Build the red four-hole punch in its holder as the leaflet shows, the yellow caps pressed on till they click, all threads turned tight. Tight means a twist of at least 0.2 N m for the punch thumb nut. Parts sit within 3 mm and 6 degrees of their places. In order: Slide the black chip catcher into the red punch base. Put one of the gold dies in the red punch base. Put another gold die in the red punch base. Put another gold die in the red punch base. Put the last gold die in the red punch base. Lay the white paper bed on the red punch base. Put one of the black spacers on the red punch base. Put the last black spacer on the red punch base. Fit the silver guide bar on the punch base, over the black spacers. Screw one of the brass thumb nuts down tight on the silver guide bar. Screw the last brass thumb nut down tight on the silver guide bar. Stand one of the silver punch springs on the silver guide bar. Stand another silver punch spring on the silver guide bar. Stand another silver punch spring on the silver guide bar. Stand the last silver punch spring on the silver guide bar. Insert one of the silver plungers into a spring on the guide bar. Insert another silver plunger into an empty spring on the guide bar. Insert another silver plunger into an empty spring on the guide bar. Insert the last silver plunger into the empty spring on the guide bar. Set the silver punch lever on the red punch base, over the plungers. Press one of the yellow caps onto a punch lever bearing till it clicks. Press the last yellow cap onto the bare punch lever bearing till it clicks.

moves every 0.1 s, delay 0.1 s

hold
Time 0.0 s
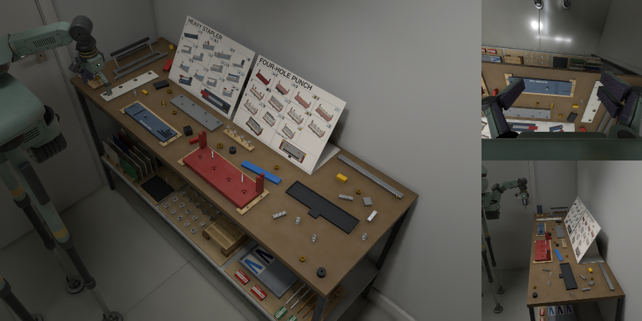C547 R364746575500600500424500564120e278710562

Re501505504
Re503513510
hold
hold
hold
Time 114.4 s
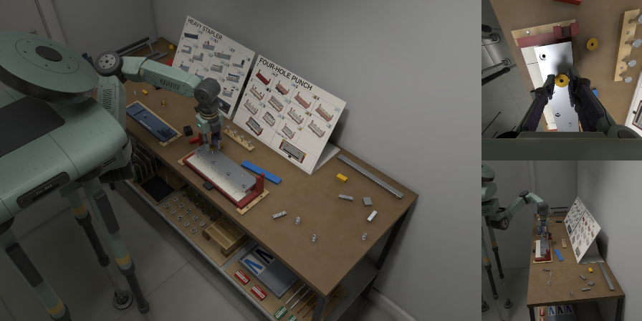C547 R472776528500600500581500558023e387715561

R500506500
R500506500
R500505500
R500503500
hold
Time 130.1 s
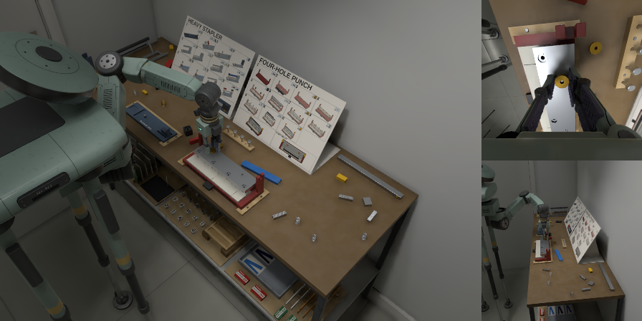C547 R472780528500600500578500563024e387714560

R500500500500512500500
R500500500500534500500
R500500500500548500500e502522508
R500500499500552500500
R499500499500552500500
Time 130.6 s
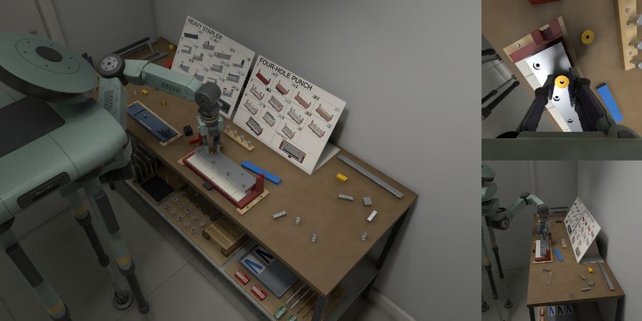C547 R472780529500600500597500525023e388719562

R499500499500554500500
R499500499500552501500
R498500499500553501500e505521505
R498500500500553501500
R498500500500552501500e500504501
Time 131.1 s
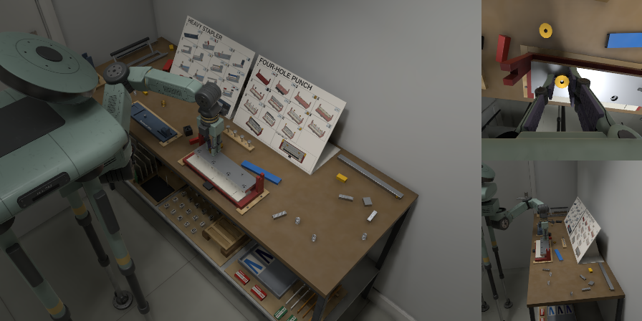C547 R472780528501600501573500432023e390730565

R498500500500552501500e498498500
R497500500500553501500
R497500501500553501500e500498499
R498500501501552501500
R498500501501552501500e501504501
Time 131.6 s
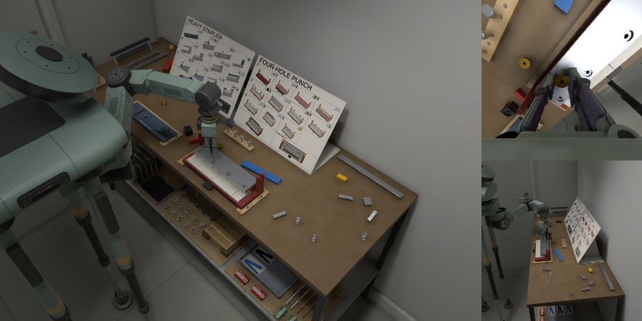C547 R472780528501600500482500402023e390732566

R498500501501552501500e499494499
R498500502501552501500
R498500502501553501500e499498500
R498500502501552501500e499494499
R498500502502552501500
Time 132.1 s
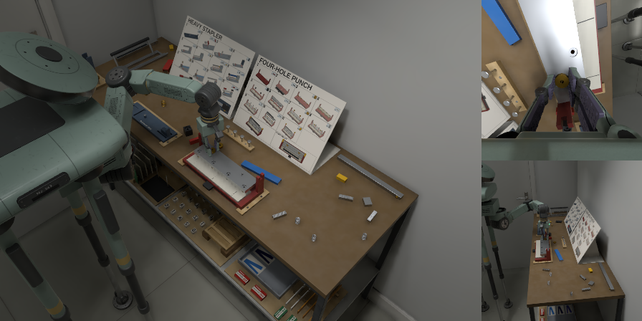C547 R472780528501600499408500462023e391733566

R499500502502551500500e501501500
R499500502501553500500e498495499
R499500502501552500500
R499500502501553500500e499497499
R499500502501552501500e499494499
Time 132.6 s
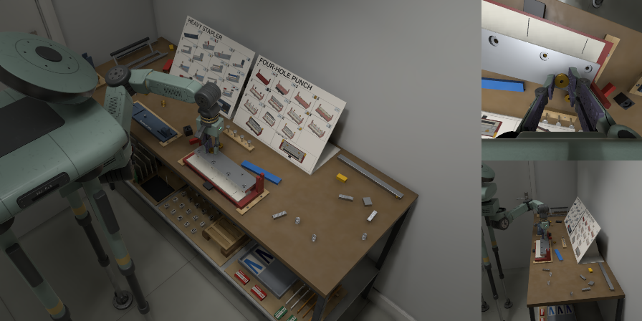C547 R472780528501600500418501558023e391733566

R500500502501553501500
R500500502501553500500
R500500501501552500500
R500500501501541500500
R500500501500519500500
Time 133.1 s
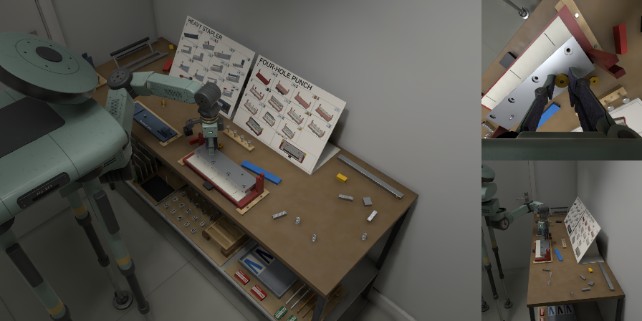C547 R472780528500600500504500600023e392737566

R500500501500505500500
hold
hold
R500500501500499500511
hold
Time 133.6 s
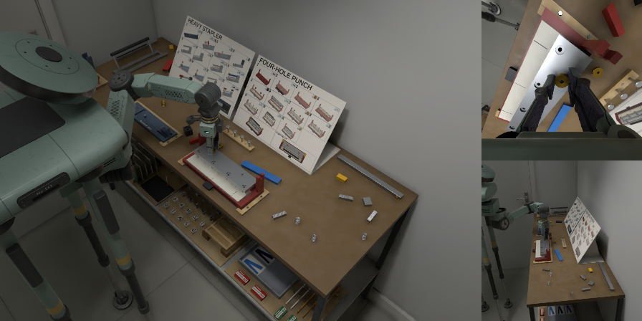C547 R472780528500600500522500598023e392739567

hold
hold
R500500499500488500500
R500500499500467500500
R500500500500452500500
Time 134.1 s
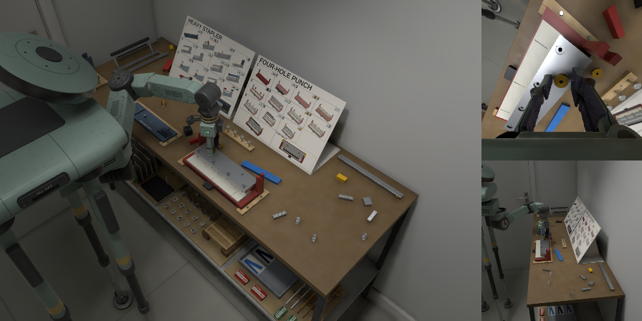C547 R472780528500600500514500599034e392738567

R500500501500448500500
R500500500500448500500
R500500500500448500500
R500500500500447500500e496478495
R500500500500447499500
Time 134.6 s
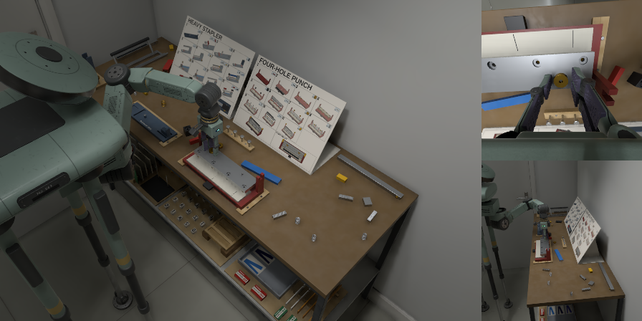C547 R472780528500600500427499569034e390729565

R500500500500447499500
R500500501500447499500
R500499500499448500500
R500500500499447500500e498488496
R500500501500447500500e499497499
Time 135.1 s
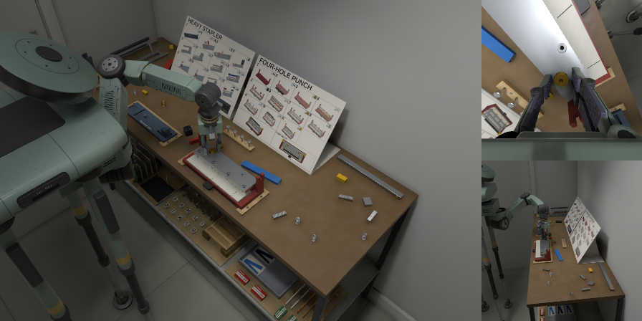C547 R472780528500600500403500476034e388718562

R500500500500448500500e500495498
R500500500500448499500e499501500
R500500500500448499500e499501500
R500500500500447500500e500505502
R499500500500449500500
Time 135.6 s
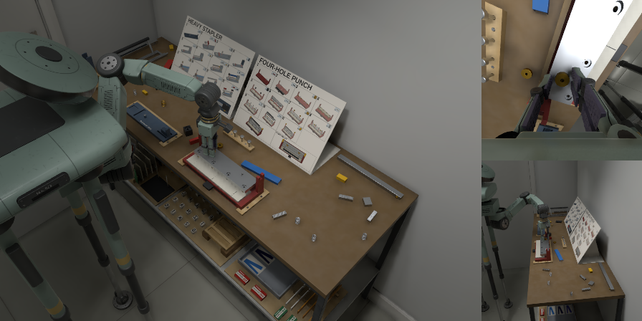C547 R472780528500600500469500405034e387717561

R500500500500448500500e500500500
R500499500500447500500e500501501
R500500500500447500500e500500500
R500500500500448500500e500500500
R500500499500447500500e500502501
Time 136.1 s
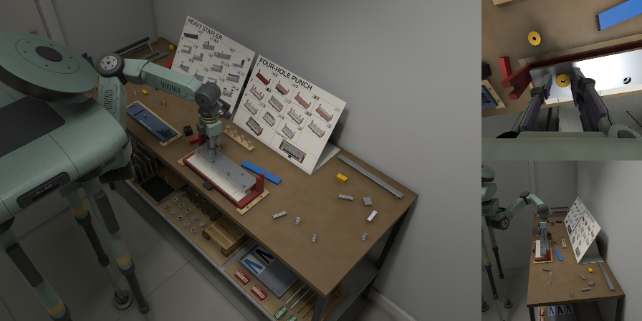C547 R472780529500600500562500422034e388717561

R500500500500447500500e501502501
R500500500500447500500e499497499
R500500500500448499500e500501500
R500500500500449500500e498498500
R500500500500448500500
